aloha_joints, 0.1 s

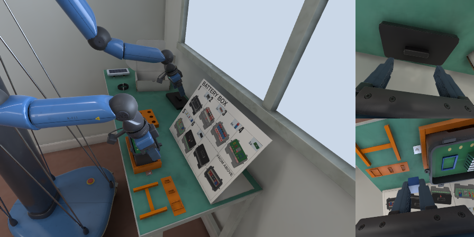R joints -4 -4 99 6 -73 -15, 496 -167 126, 38 12 -92, -31 95 0, 21. L joints 16 21 59 -3 -56 7, 623 376 85, 39 15 -91, -36 93 0, 86. Torso joints 789. Base. Camera 505 -624 621, 10 80 -60, 99 -6 8
[0.271, 0.375, 1.023, -0.052, -0.972, 0.122, 0.91, -0.067, -0.066, 1.731, 0.096, -1.271, -0.257, 0.22, 0.789, 0.000, 0.000, 0.000]

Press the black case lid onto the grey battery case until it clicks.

[0.271, 0.376, 1.023, -0.052, -0.972, 0.122, 0.91, -0.187, -0.115, 1.828, 0.053, -1.311, -0.132, 0.13, 0.789, 0.000, 0.000, 0.000]
